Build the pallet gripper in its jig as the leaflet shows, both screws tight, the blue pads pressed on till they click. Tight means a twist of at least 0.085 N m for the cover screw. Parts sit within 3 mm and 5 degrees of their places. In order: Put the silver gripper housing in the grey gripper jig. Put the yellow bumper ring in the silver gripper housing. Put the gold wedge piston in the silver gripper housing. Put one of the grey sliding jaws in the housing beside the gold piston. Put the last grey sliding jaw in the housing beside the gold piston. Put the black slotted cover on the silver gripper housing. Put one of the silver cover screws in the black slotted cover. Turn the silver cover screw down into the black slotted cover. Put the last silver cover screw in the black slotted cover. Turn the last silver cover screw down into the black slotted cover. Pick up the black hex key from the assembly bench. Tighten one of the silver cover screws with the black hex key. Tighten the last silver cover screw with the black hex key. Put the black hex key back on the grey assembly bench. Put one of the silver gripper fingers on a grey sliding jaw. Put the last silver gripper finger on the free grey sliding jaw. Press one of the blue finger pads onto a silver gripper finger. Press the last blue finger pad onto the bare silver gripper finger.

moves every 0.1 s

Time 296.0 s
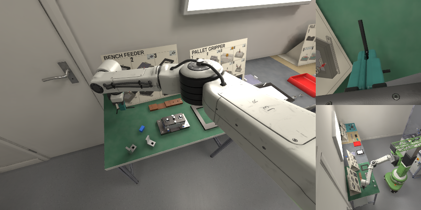C551 R455626348500600500511500401005e528546308 E478550

R500530500e491515493
R500523500e494513493
R500516500e495509495
R501511500
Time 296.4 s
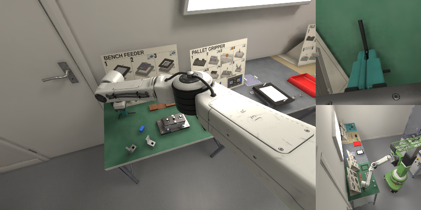C551 R455636348500600500510500401005e525551305 E478550

R500505500
hold
hold
hold
R500500500500501500515
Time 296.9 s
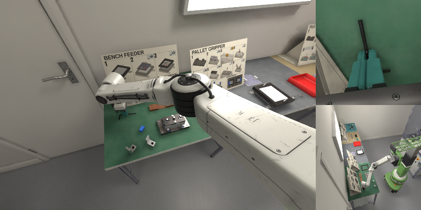C551 R455638348500600500510500401005e525552305 E478550

R500500500500501500513
R500500499500500500500
hold
R501500500
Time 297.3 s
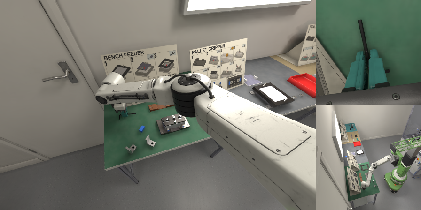C551 R455638348500600500510500400014e525552305 E478550

hold
hold
hold
R500487500
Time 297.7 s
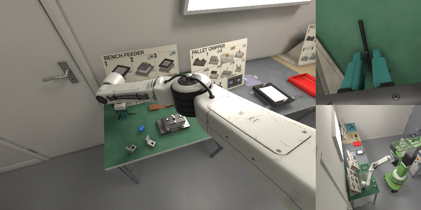C551 R455637348500600500510500400018e525552305 E478550

R500473500
R500461500
R501459499500499500500e510475511
R502461494500493499500
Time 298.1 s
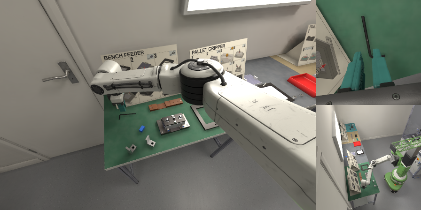C551 R455622348500600501512501401018e529545308 E478550

R505468489500486497522
R507481483501479495500
R509492479502474493500
R510498477502471493500e508492503
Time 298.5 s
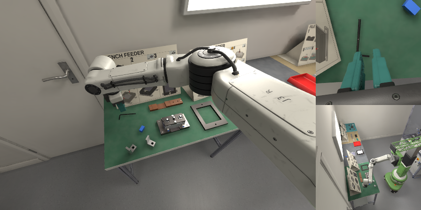C551 R459615340507600504543501410019e534539311 E478550

R510500477503470493500e508491503
R509500477504470494500e509492503
R509499477505470494500e509492503
R509499478506471495500e510491503
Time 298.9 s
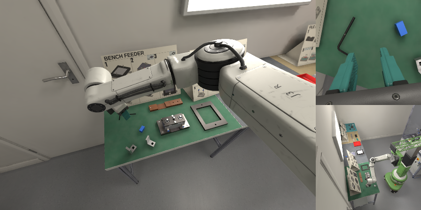C551 R463615330512598516578501437040e538535312 E478550

R508499478506470495500e509490503
R508499478506470496500e508491503
R508499478506470497500e511490503
R507499478507471498500e510490502
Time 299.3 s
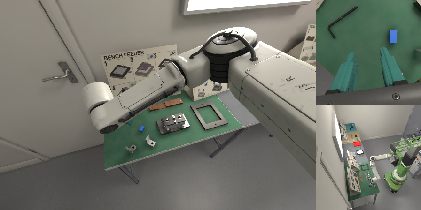C551 R466614321507595529597500477040e542531314 E478551

R506499478507471499500e511491503
R506499478507470500500
R507500477507470500500
R505497477507470501500
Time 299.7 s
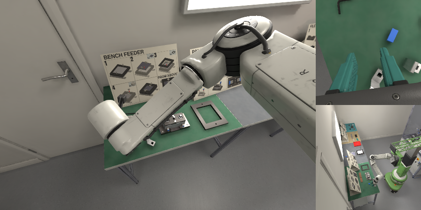C551 R469613312492591540598500521040e547526315 E478550

R505499476507470502500
R505499476507470503500
R504499475506471504500e517496501
R504499475506471504500
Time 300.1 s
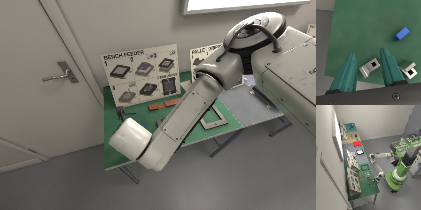C551 R470613301470586540580500560040e554526315 E478550

R504499476505472504500
R504500479504476504500
R503501483503481504500
R502505488501488503500
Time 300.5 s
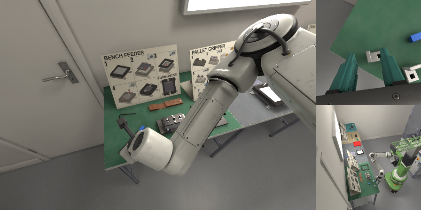C551 R472614293453582532556499583040e562526315 E478550

R501507494500493502500
R501505498
hold
hold
hold
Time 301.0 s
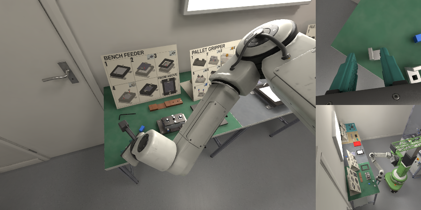C551 R472616292451582530553500585040e564528315 E478550

R494507505
R489515509500501500500
R490521508
R495522505e501524498
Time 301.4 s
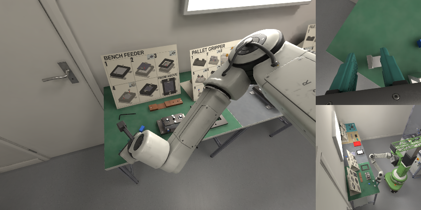C551 R469622295451582531554500584040e561532315 E478550

R498518502e505528496
R499513500e506524496
R500506500
hold
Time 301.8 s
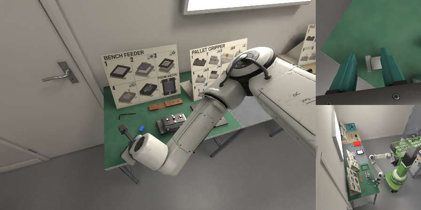C551 R468627295451582531554500584040e563541314 E478550

hold
R500500499500500500460
hold
hold
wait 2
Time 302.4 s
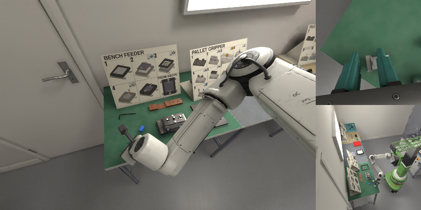C551 R468627295451582531554500584025e563541314 E478550

hold
hold
hold
hold
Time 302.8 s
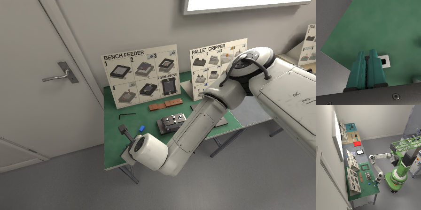C551 R468627295451582531554500584007e563541314 E478550

hold
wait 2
R500488500
R500474500
R501463501
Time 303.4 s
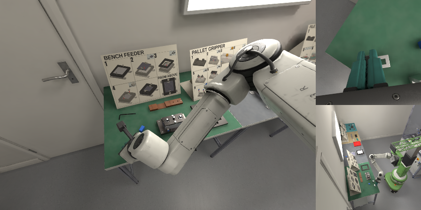C551 R468620295451582531554500584007e563537315 E478550

R503458503500502500500
R510460509500506500500
R519467516500511500500
R530480525500517500500
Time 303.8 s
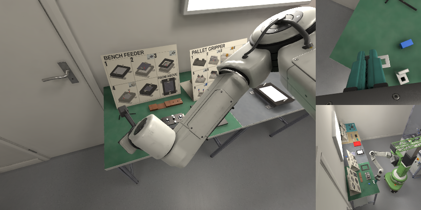C551 R474605300455582536563500578007e568523315 E478550

R537492531501522500500
R541499534501523500500
R542500534500523500500
R541500532500523500500
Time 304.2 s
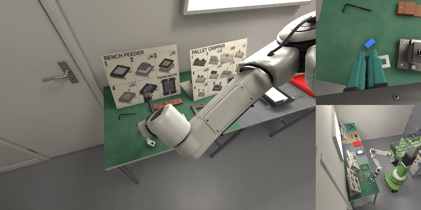C551 R491604314469582549585501552007e581522313 E478550

R538500530500522499500
R532501525500519499500
R525503520500514500500
R515507511500508500500
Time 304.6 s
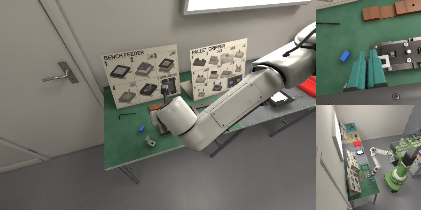C551 R504605324482582555595500530007e590522310 E478550

R507509504
R502506501501501500500
R500502500
hold
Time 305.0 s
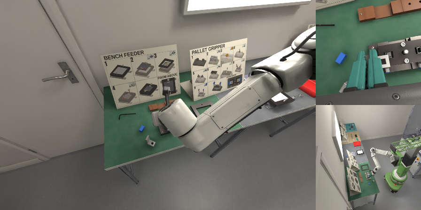C551 R505607325483581556596500529007e590525310 E478550

hold
hold
R505500507
R510501514
R509502512
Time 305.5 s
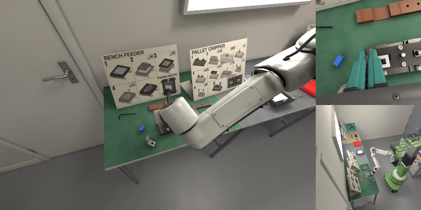C551 R507608328483581556596500529007e592524309 E478550

R504504506
R501506502
R500507500
R500508500
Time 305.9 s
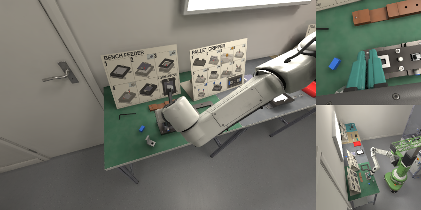C551 R508610329483581556596500529007e593526309 E478550

R500508500
hold
R500501500
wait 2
R500501500500500500514
R500501500500500500510
hold
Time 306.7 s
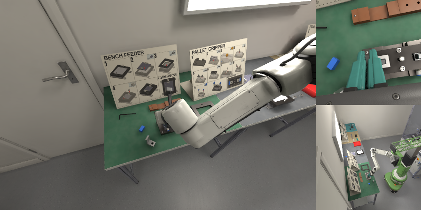C551 R508612329484581556596500529007e593527309 E478550

hold
hold
hold
hold
hold
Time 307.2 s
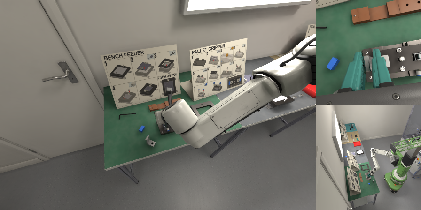C551 R508613329483581556596500529017e593528309 E478550

R500486498499502500500
R498475496497504499523
R492477490491510498500
R487488482485517497500
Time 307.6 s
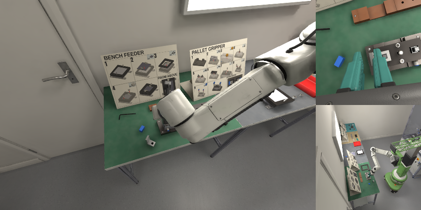C551 R505605326490586549598501518024e590521310 E478550

R483496476482521498500e465491510
R481500473480523499500
R479502472479524501500
R479503472479524502500
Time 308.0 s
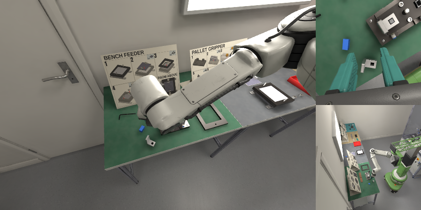C551 R497605315503597523599501484040e578520313 E478550

R479505473480523504500
R480509476482521505500
R486519484488514504500
R493527492494506502500
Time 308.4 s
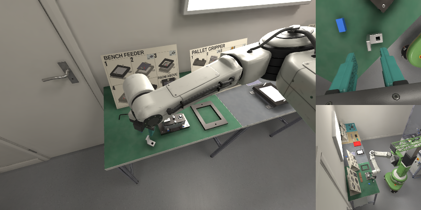C551 R490611307501600501592500460040e573529314 E478550

R498525497498502501500e498517499
R500517499e499510499
R501508499e498502500
R500503500e500501500
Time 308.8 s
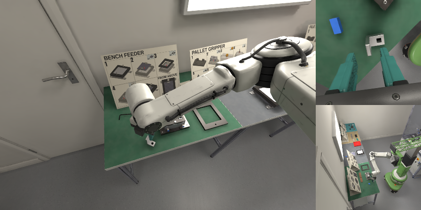C551 R490618306500600500591500459040e572534314 E478550

hold
hold
hold
R501508500500501500500
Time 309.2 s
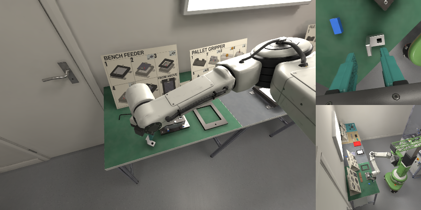C551 R490618306500600500591500459040e573535314 E478550

R501517500
R501522500500501500500
R500521500
R500517500
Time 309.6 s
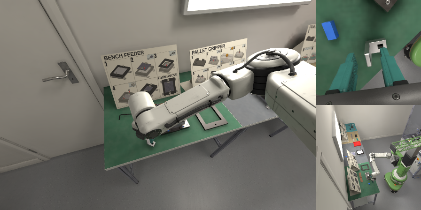C551 R490627306500600500591500458040e572540313 E478550

R500511500
R501505500
hold
hold
R500500499500500500460
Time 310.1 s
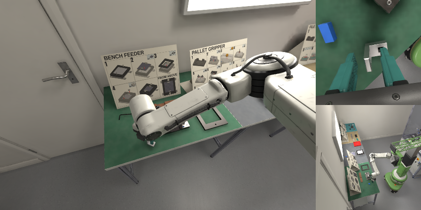C551 R491629306500600500591500458040e572543313 E478550

hold
R500499500
hold
hold
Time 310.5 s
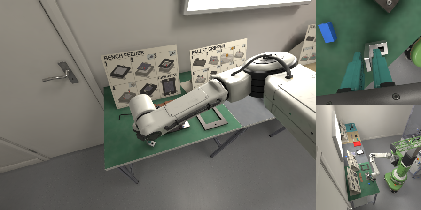C551 R491629306500600500591500458014e572543313 E478550

R500500500
hold
hold
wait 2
R500487500
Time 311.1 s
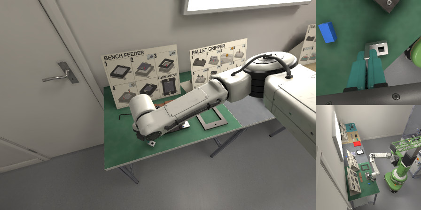C551 R491629306500600500591500458007e572543313 E478550

R500472500
R500459500e503471504
R500454499
R501451500500502500500
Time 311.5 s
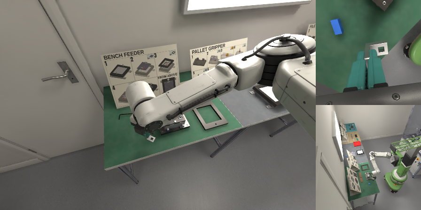C551 R491613306500600500591500458007e573532314 E478550

R503452502499505500500
R509462506499513499500
R514474511500522499500e516481497
R518487513500528500500e519489495
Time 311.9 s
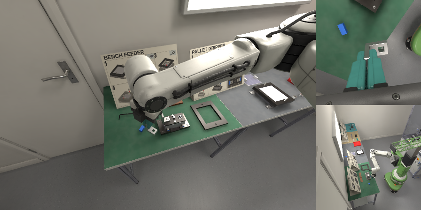C551 R494598309500600500581500441007e578522313 E478551

R520495514500530500500
R521499514500531500500
R521498515500531500500
R520500515500531500500
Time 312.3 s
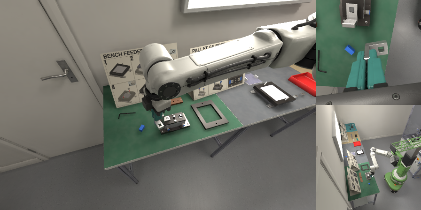C551 R503594315500600500547500412007e587520311 E478550

R520500515500531500500
R521500514500531500500e517499494
R521500514500531500500e518497493
R520500514500531500500
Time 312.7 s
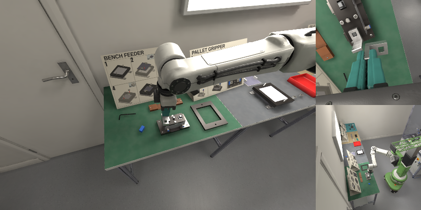C551 R511597321500600500503500400007e595523308 E478550

R521501514500531500500
R521499515500531500500
R521499514500531500500
R520499514500531499500e514499493
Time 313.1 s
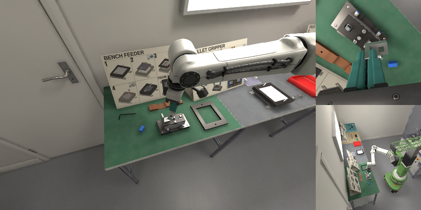C551 R520597327500600500458500409007e602524305 E478550

R521499515500531499500e513498493
R520500515500531500500e512499493
R521500514500531500500e514501492
R520499514500531500500e511499493
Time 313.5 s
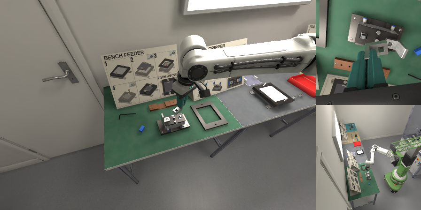C551 R529597334500600500422500437007e607524302 E478550

R519500513500530500500
R516507511500524500500
R512515508500517500500
R506522504500509500500
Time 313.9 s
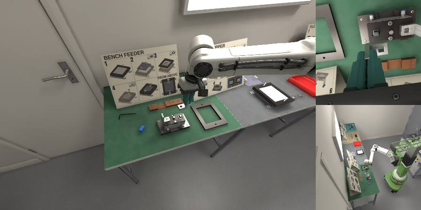C551 R536600339500600500405500469007e611526299 E478550

R502524501
R499520499
R500515500
R500508500
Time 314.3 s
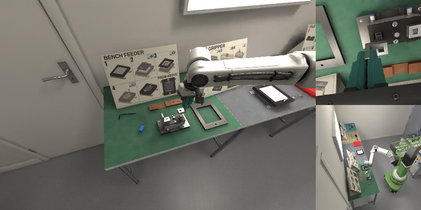C551 R536608339500600500404500471007e610532299 E478550

hold
hold
hold
R501500493
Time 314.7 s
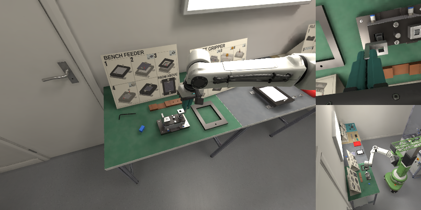C551 R536609339500600500404500471007e610532299 E478550

R502501487500499500500e506498496
R502503490e503498498
R501505497
R500506499
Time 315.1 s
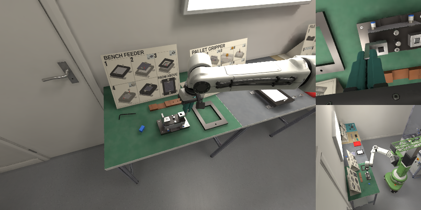C551 R537611335500600500404500470007e612532298 E478550

R500506499
R500507500
R500508500
R500505500
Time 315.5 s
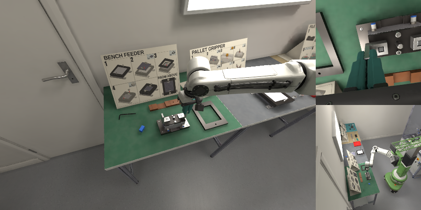C551 R537614335500600500404500471007e612534298 E478550

hold
hold
R500500500500500500515
R500500500500500500510
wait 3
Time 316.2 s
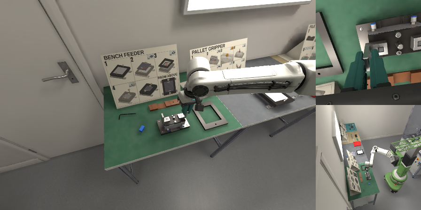C551 R537614335500600500404500470017e612534298 E478550

hold
hold
hold
R499486499500498500500
R496474498499495499525
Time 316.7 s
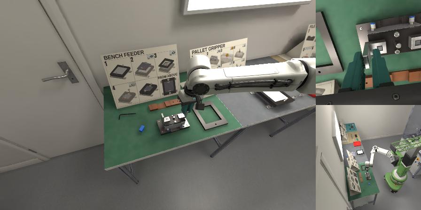C551 R536610335500600500405500469017e612533298 E478550

R489476495497486498500
R481487493494477497500e480485514
R477494491493472496500
R476497491493470495500
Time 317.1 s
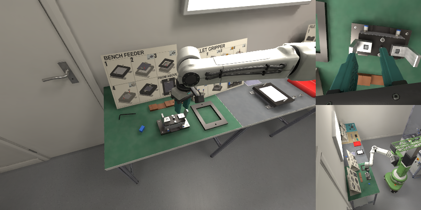C551 R529605332506600493421500439042e604527304 E478550

R476499490494468495500
R476499491495468494500
R477499492495469493500e461492516
R477499493496469492500
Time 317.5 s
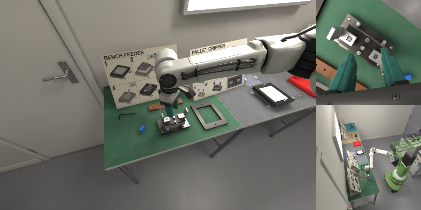C551 R519605329520598491457500410042e589526310 E478550

R477499492497469492500
R476499493498469492500
R476499494499468492500
R476499494500468492500e462494506
